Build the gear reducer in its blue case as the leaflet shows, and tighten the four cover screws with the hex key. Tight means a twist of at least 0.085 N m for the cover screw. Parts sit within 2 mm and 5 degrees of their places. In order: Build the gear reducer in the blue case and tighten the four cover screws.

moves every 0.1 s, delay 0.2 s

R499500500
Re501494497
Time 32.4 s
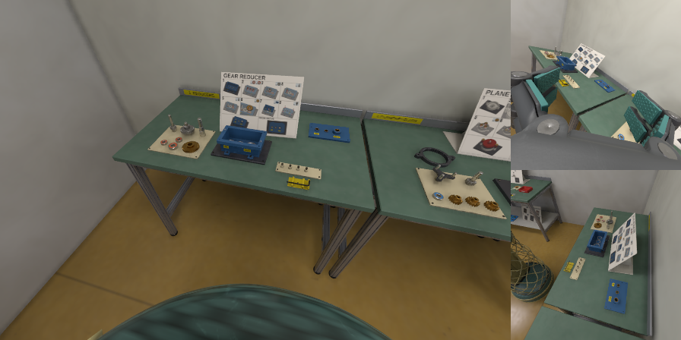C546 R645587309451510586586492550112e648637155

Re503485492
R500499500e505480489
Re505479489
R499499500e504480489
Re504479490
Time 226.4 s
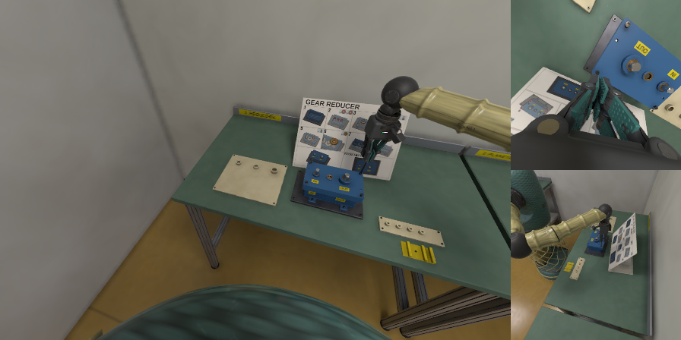C546 R600624390500600500400500508004e666562289

R504500496500552500500e503501495
R504500495500552500500e502499496
R503500495500552500500e502498496
R501500495499552500500e502497496
R500500494499551500500e502497496
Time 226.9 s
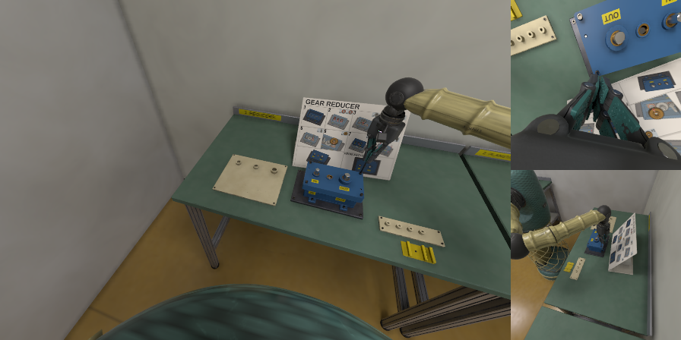C546 R602624389499600501445499584004e667561287

R499500494500550500500e502498496
R498500494500549500500e502498496
R497500495499549500500e501498498
R497500495499550501500
R496500496499550501500
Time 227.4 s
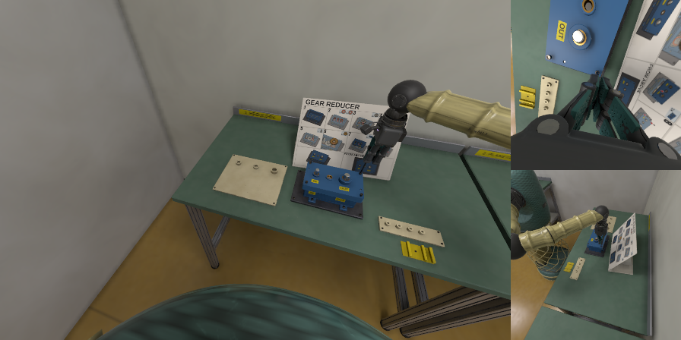C546 R602624386500600501536499593004e668560284

R495500496500550500500
R494500497500549500500e499498501
R494500498499550500500e498499503
R494500499499549501500e498498503
R494500500500549501500e498498503
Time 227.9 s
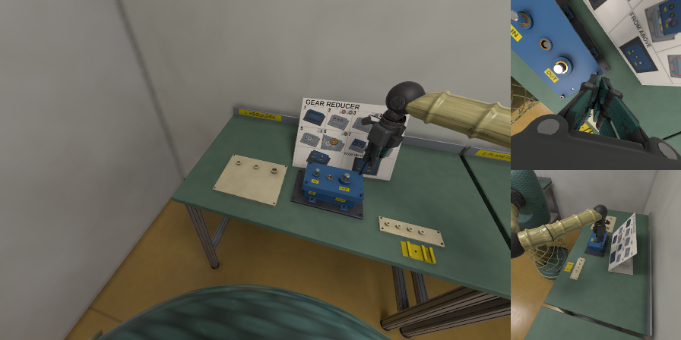C546 R600624384500600501596499527004e668558284

R494500501500550500500
R494500502500551500500
R494500503500551500500
R495500504500551500500e497499505
R496500504500552501500
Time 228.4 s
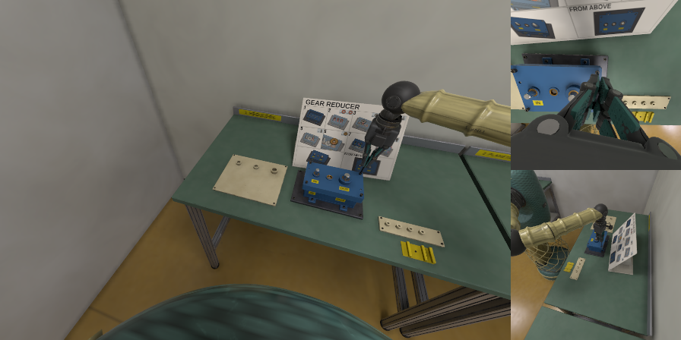C546 R598624385500600500579500438004e667556285

R498500505500552501500
R498500505500552500500
R499500505500552500500e497497504
R500500505500552500500e497498504
R501500505500551500500e498496502
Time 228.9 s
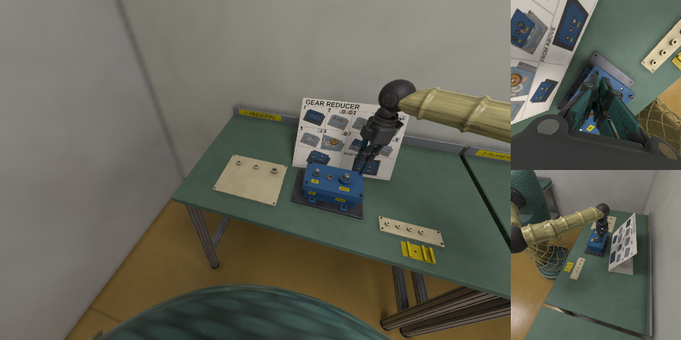C546 R596624387500600500493500400004e665554288

R501500503500537500500e498497502
R500500501500516500500
hold
hold
R499497500500502500500
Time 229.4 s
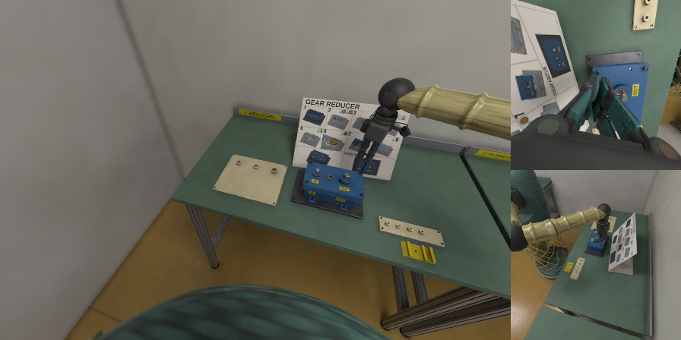C546 R597624389500600500437500423004e664552289

R499494500500500500500
R498492498500481500500
R497492496500459500500
R497496494500448500500e503505497
R498501494500447500500e504507496
R501502495500448500500e504508496
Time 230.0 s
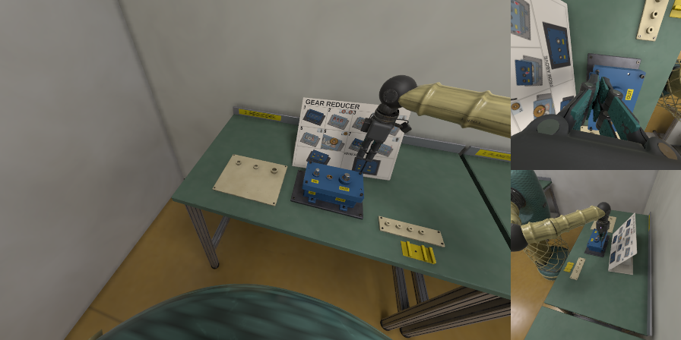C546 R596622388500600500461500408004e664551289

R501501495499451500500
R500504496499468500500
R499506498
R499505501500508500500
R498502502500520501500
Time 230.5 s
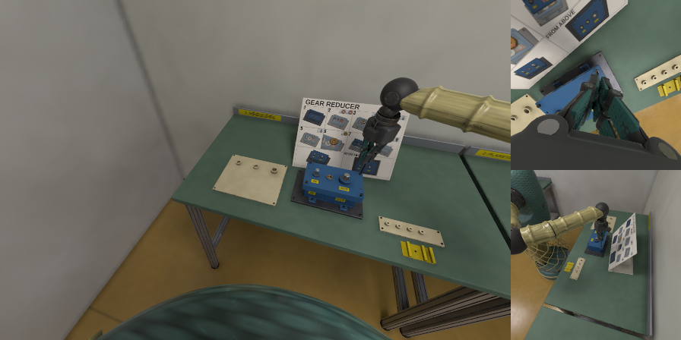C546 R597623386500600500545500411004e666555287

R498500502500525500500
R498500502500526500500
R499500503500527500500e499501502
R499500503500527500500
R499500502500521500500
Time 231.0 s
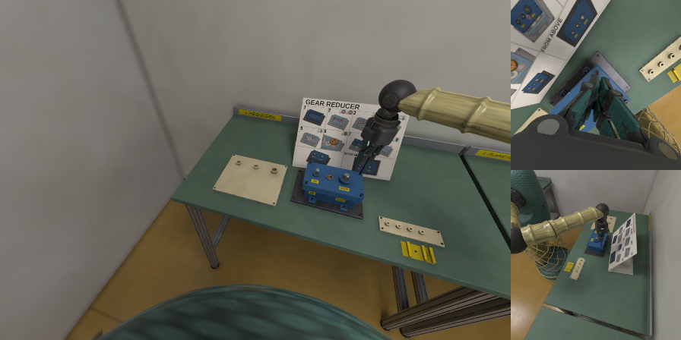C546 R596624387500600500515500401004e665554287

R499500499500495500500
hold
hold
hold
hold
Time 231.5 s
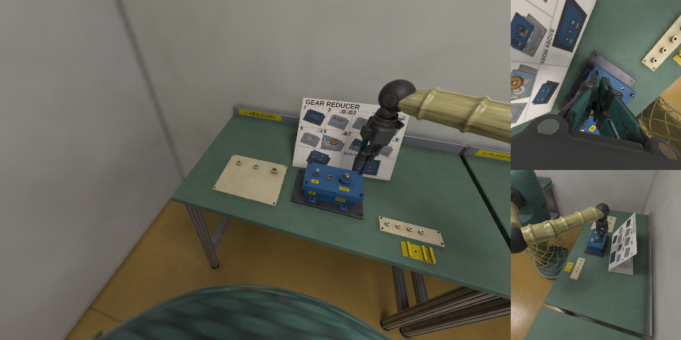C546 R596624387500600501500501400004e665554288

R500499500500502500500
R500499501500503500500
R499499501500504500500
R499496501500505500500
R499486500
R497477499500498500500
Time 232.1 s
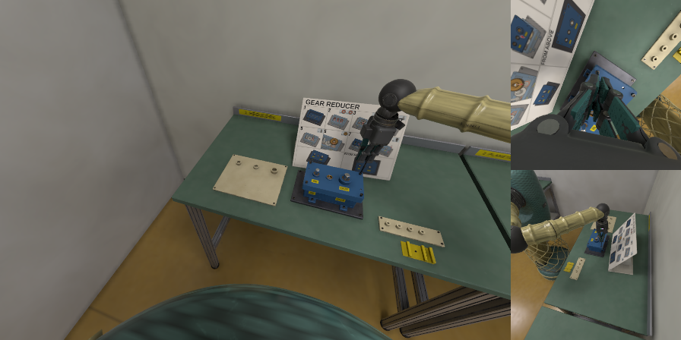C546 R596624387500600500496500400004e665554288

R491477498500483499500e498495502
R484486498500467499500
R483495498500455500500
R484497497499448500500
R484498496499446500500e497504506
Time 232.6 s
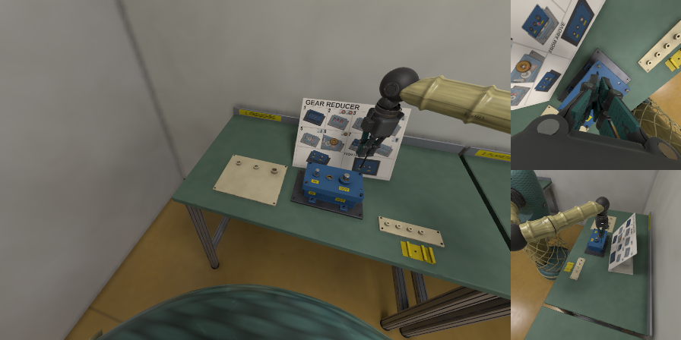C546 R593616387500600501518501402004e664551289

R482498497500446500500e497507507
R481500498500445501500e496506508
R480500497499445500500e495504509
R480500496500445500500e495503508
R480498497500445500500e495503508
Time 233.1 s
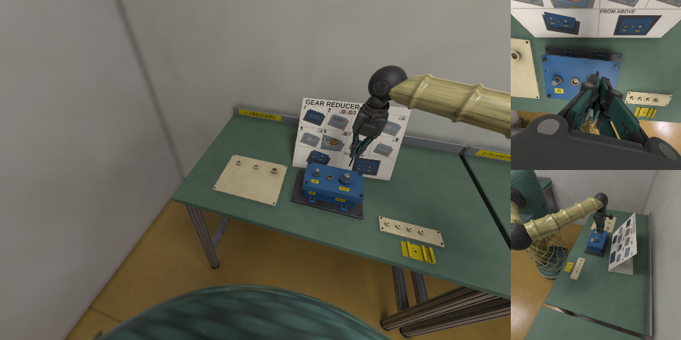C546 R584615385500600500592500462004e662553292

R481498497499446500500e494505510
R481499497499446500500
R480500497500445501500
R480499496500445501500
R481499496500446500500e493505510
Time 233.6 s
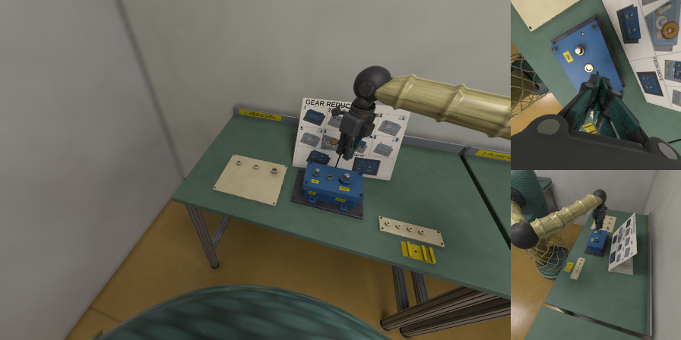C546 R574615383500600500581500559004e659555297

R481499497500445500500e492506511
R481500497499445500500e492505511
R480499497499445500500e492504511
R480499497500446501500e492506511
R481499497500445501500e492504510
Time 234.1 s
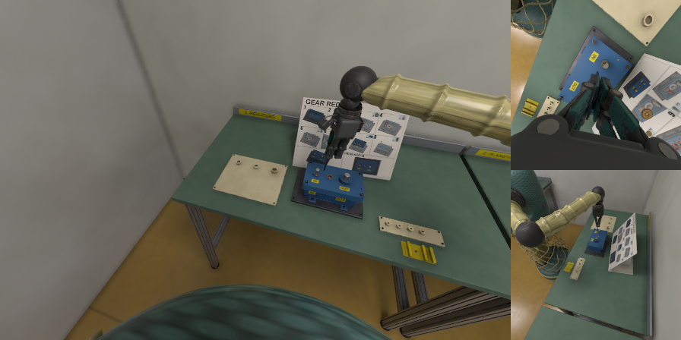C546 R563614382500600500491500600004e655556303

R482500497500446500500e492504510
R481500497500445500500e491505511
R482500497500445500500e492506510
R484502497500446500500e494506508
R486504497500450500500e492506509
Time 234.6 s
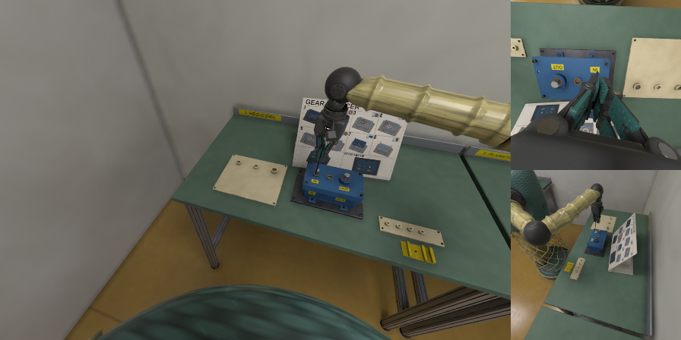C546 R553614380500600500410500545004e651559308

R487506498499458500500
R489512498499475500500
R492516498500491500500
R496512499
hold
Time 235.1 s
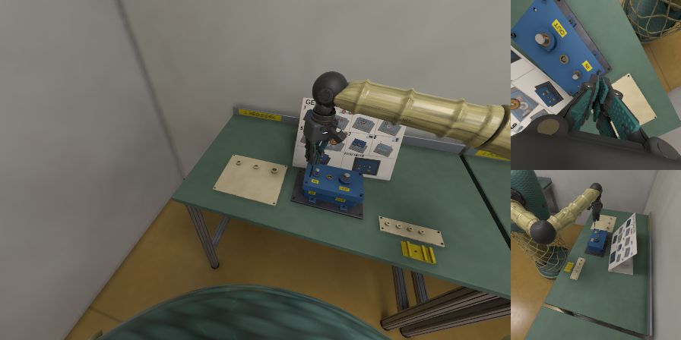C546 R546617379500600499406500467004e647562313

hold
hold
R499501500500502500500
R498504500500503500500
R498507500
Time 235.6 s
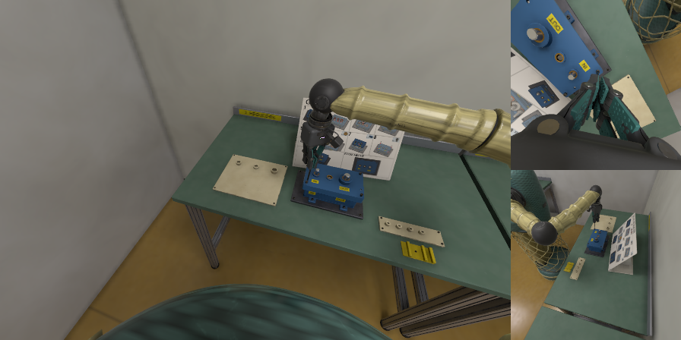C546 R545620378500600500406500466004e647563313

R500507499500503501500
R503505500501521501500e503503497
R505503500501542501500e504503496
R505501499500551500500e504500496
R505500499499552500500e504498496
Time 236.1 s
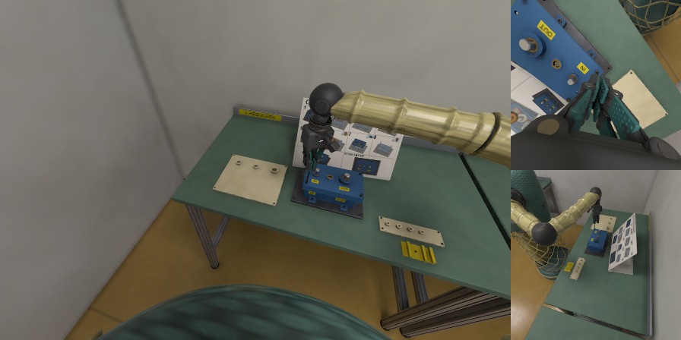C546 R545623378499600501401499489004e647564313

R504500497499551500500e502496497
R504500496500551500500e503496496
R503500495500551500500e503496496
R502500495499551501500e503495496
R501500495499551500500e504496496
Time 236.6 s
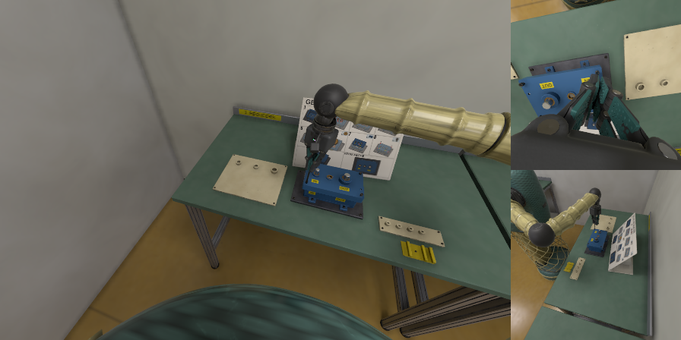C546 R548623377499600501435499576004e649563311

R500500494499552500500e503498497
R499500494499551500500e503498497
R498500494499551501500
R497500494500550501500
R496500495500549500500e499495500
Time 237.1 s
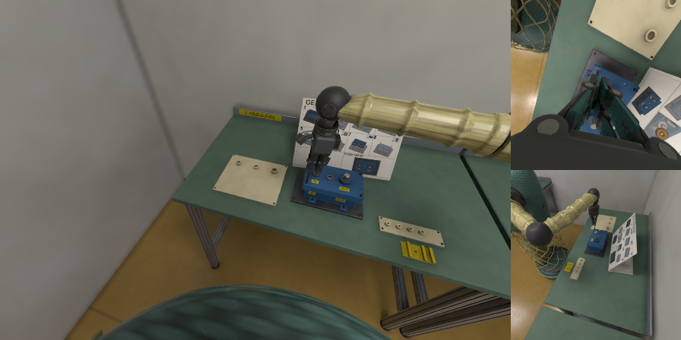C546 R549623374500600500524500597004e651561309

R495500496499549500500e499497501
R495500497499549501500e499498501
R494500497500550501500e499497501
R494500498500551501500e497495502
R494500499499551501500e496495503
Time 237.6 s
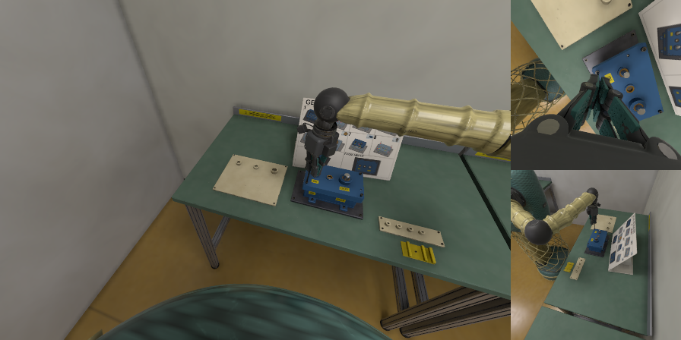C546 R547623372500600500592500539004e650558309

R494500501499551501500e496495503
R494500501499551501500e495496504
R494500502500552501500e496495503
R494500503500552500500e495494504
R495500504499551500500e495495504
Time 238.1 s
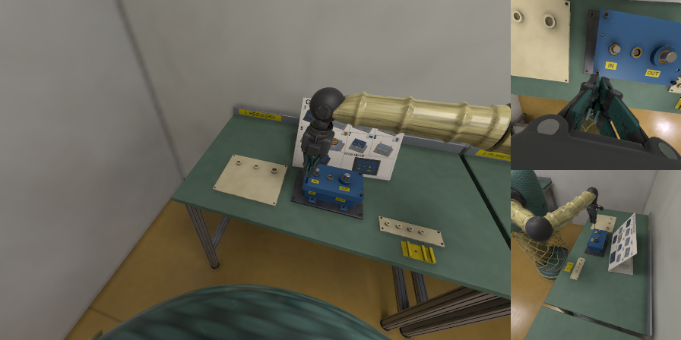C546 R544623372499600500585501447004e648555310

R496500505500551501500e496496503
R498500505500552501500
R499500505500553501500
R499500505500543501500
R499500502500522500500e499500501
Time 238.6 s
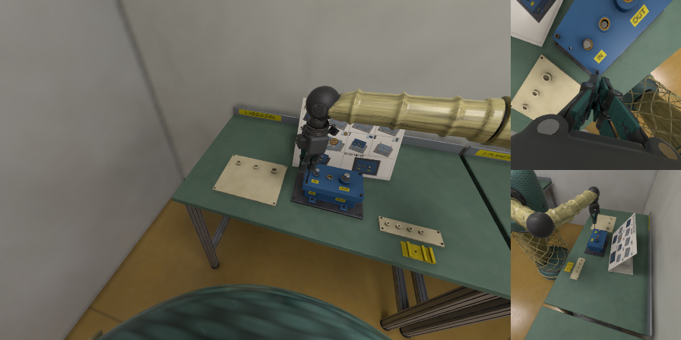C546 R542624375499600500504500400004e646552312

hold
hold
R499496500500502501500
R499493500500500501500
R499493498500481501500
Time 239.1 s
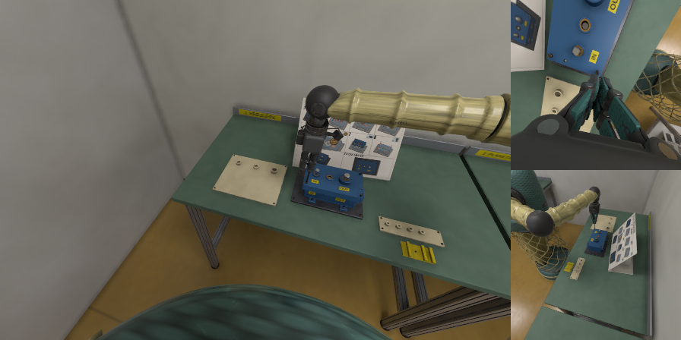C546 R543624376500600500475500403004e645551313

R500496495500460500500
R501499494500450500500e504508498
R501500494500448500500e504509498
R502500495500448500500e505508497
R503499495500448500500e506507496
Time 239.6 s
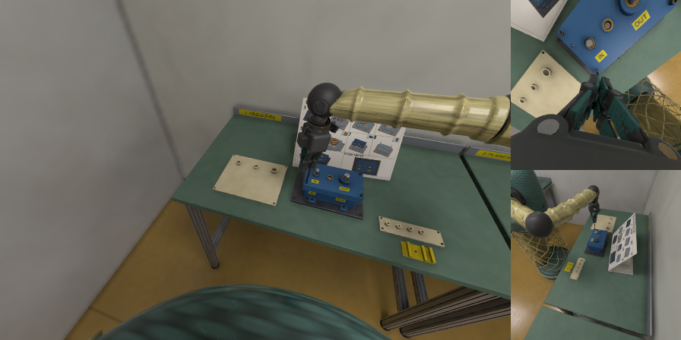C546 R543621374499600500531500405004e646551312

R504500496500448500500e504506497
R504500497500449500500e504506497
R505500498500450500500e504507497
R505500499501450500500e505506496
R505500500500450500500e503506498
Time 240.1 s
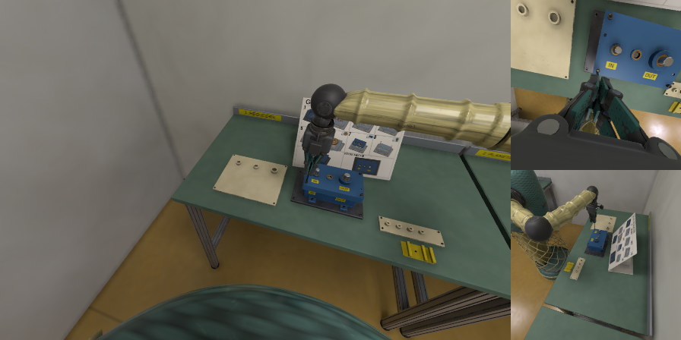C546 R545621372499600500596501471004e649555310

R505500501500450500500e503506498
R505500503500450500500e503506498
R504500503500450500500e502506499
R503500503500450500500e501506500
R503500504501450500500
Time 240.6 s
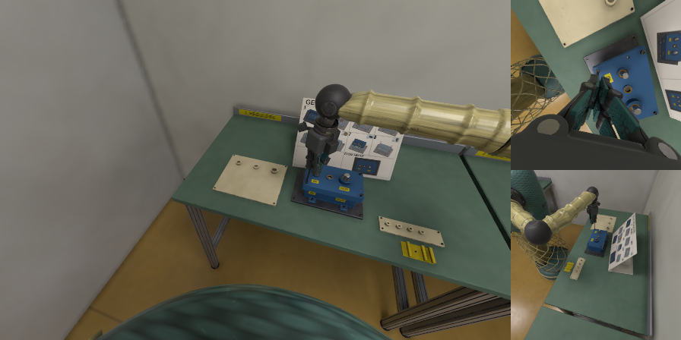C546 R548621373499600500580501560004e651558308

R502499505501450500500
R501499506500450500500e499505502
R500500506500450500500e498507503
R499501506500450500500e497506504
R498500505500450500500e497504504
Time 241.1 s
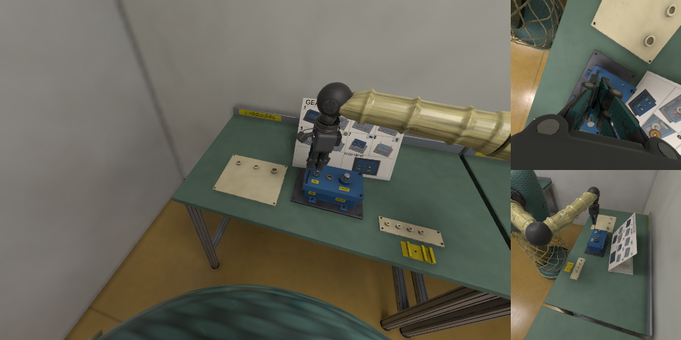C546 R549621375499600500499500600004e651561309

R496499504501449500500e497505504
R495499504501448500500e495503505
R495500504500448499500e496503505
R495500503500448500500e497504504
R494500501500448500500e497505504
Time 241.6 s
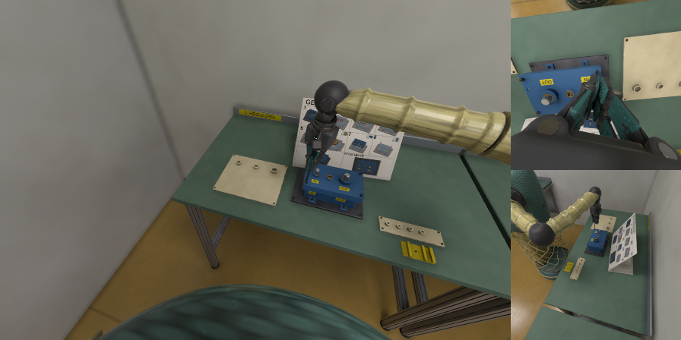C546 R547621378499600500418499557004e649563311

R494501500500448500500e495504505
R494501500500449500500e496502504
R495503500500466500500e499504502
R498505499
R502505499501514500500
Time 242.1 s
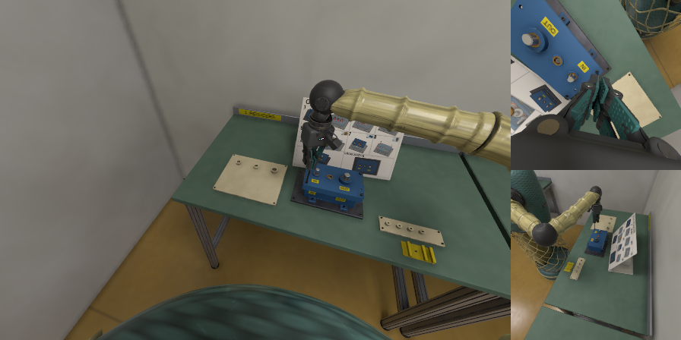C546 R545621378499600500406499467004e647565313

R504503500500538500500
R506503500500550500500e502498497
R506503500499552500500e504500496
R506503498499552500500e504501496
R505503497499553499500e504497496
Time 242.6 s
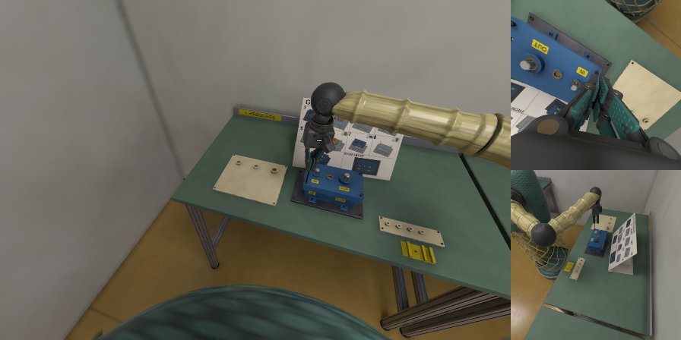C546 R546622378499600501401498517004e648565312

R504503495499553499500e502497497
R503503495499553499500e504498496
R503503494499553500500e505498495
R502503493499552500500e504498496
R500503493499551500500
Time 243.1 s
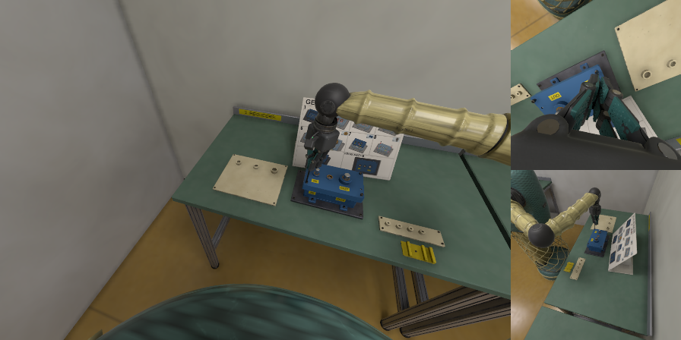C546 R548622377499600501458499591004e650564310

R498502494499551500500
R497500494499551500500e499496500
R497500494500550500500e499498500
R496500495500549501500e499497500
R495500496499550501500e500496500
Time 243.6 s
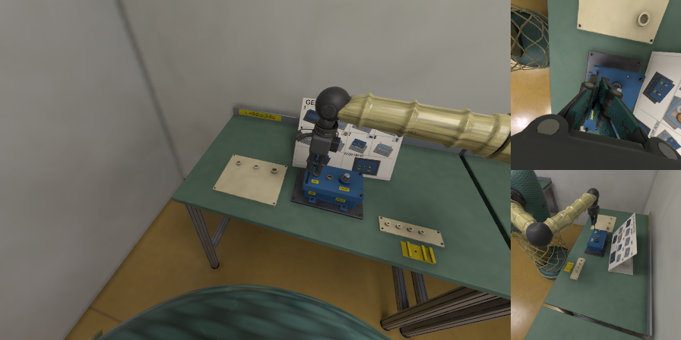C546 R548623374500600501549499587004e651561309

R495500497499550501500e497496502
R494500498500550501500e497496502
R494500499500549501500e496496503
R494500500500549501500e495496504
R494500501500550501500e496495503
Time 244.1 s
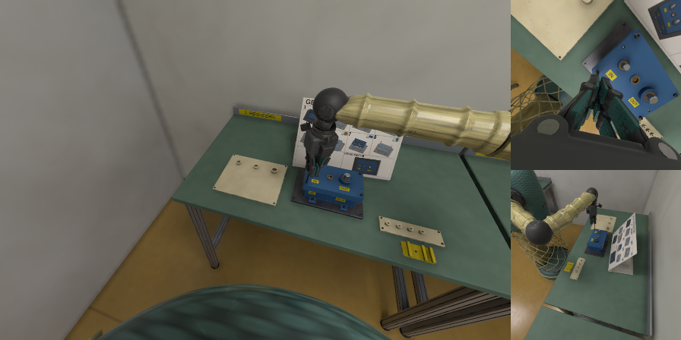C546 R546623372500600501599500513004e650559309

R494500502500551501500e496495503
R494500503500551501500e495496504
R495500504500551501500e495496504
R496500504500552501500e496496503
R497500505500552500500e496495503
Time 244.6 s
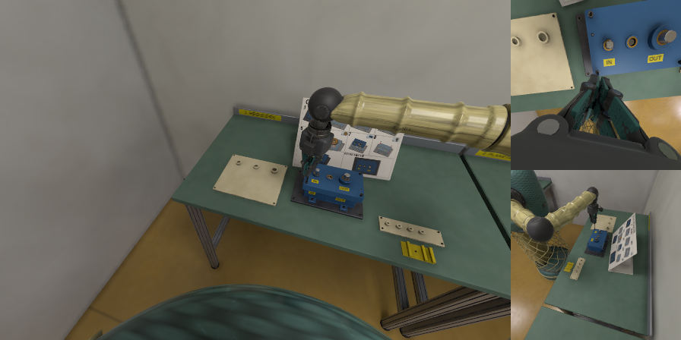C546 R543623373500600500569500427004e648556311

R498500505500551500500e497495502
R499500505500551501500e499495500
R500500504500537501500e499496500
R499500501500516500500e500498500
hold
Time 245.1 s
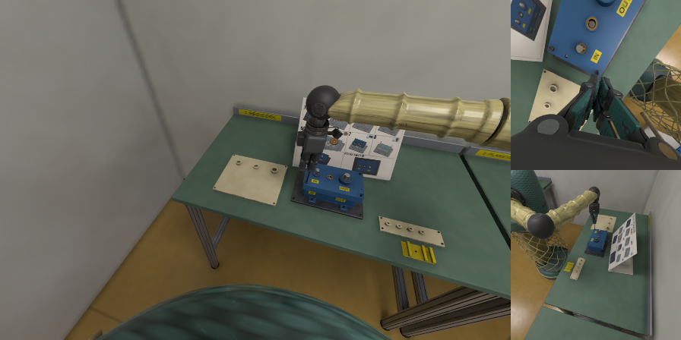C546 R543624376499600500481500402004e646553313

hold
R499496500500502501500
R499493500500500501500
R499493498499481501500
R499497495500459500500e502505499
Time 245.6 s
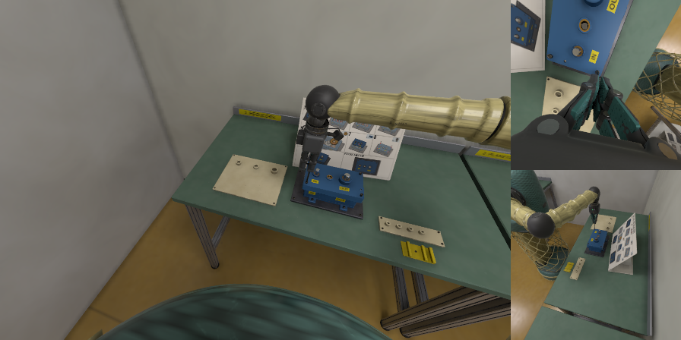C546 R542623376500600500473500404004e645552313

R500499494500449500500e504508498
R502500494500448500500e505508497
R503500495500448500500e504506497
R503500495500448500500e504506497
R503500496500448500500e504506497
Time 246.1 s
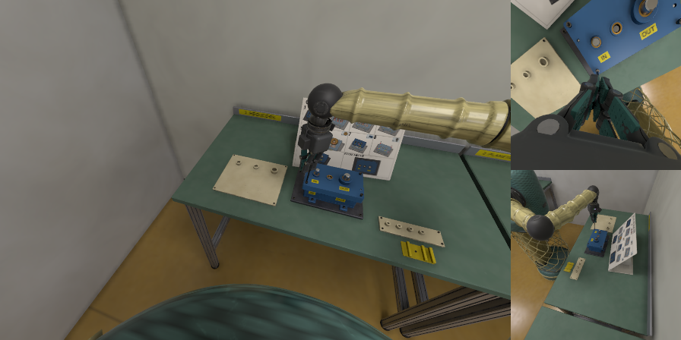C546 R543621373499600500550501413004e647555312

R505500497500449500500e505506496
R505500498500450500500e505506496
R505499499500450500500e504506497
R505500500500450500500e504505497
R505500501500450500500e504505497
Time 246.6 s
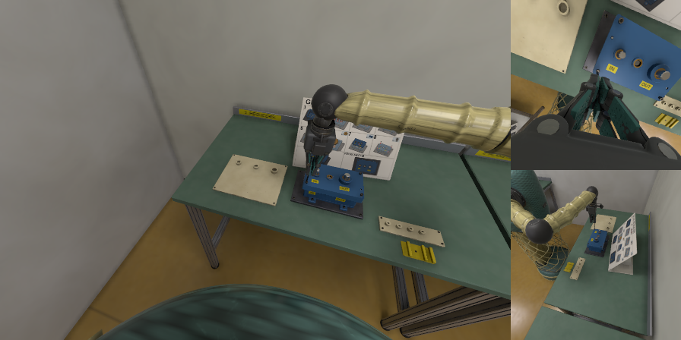C546 R545621372499600500600501491004e649558310

R505500502500450500500e504505497
R504499503501451500500e501504499
R503500504501451500500e500504500
R503500505500450500500e501506500
R502500505500449500500e500506501
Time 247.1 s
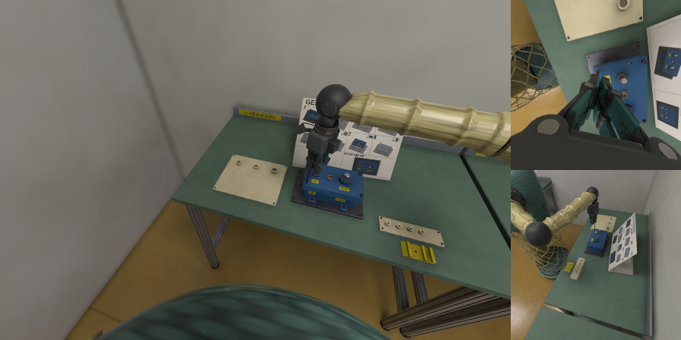C546 R548621373499600500567501574004e651560308

R501500505500450500500e500504501
R500500506500451500500e498505503
R498499506500450500500e497504504
R497500505501450500500e496502504
R497500504501449500500e496502504
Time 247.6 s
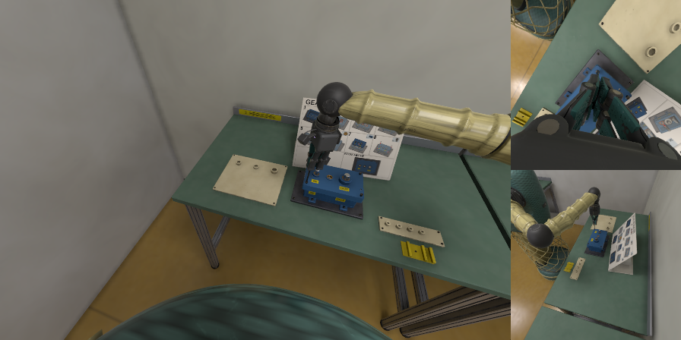C546 R549621376499600500480500598004e651563309

R496500504500448500500e497504504
R495499504500448500500e496504505
R494501503500448499500e496504505
R494500502501448500500e495503505
R494500500501448500500e496504504
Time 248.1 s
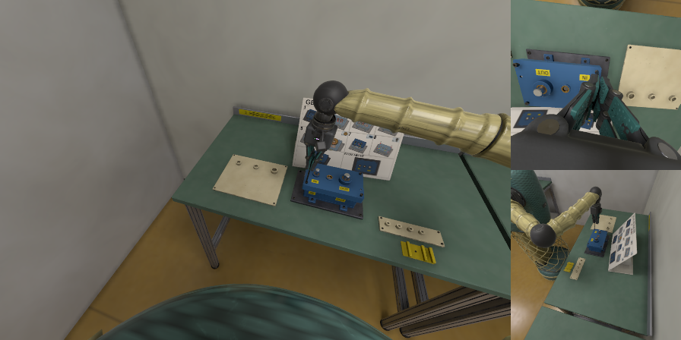C546 R547622378499600500408499540004e649565311

R494500499500449500500e498505503
R496504499500465500500e497503503
R498506500e499502501
R501505500500515500500e501501499
R504502500500538500500e503499497
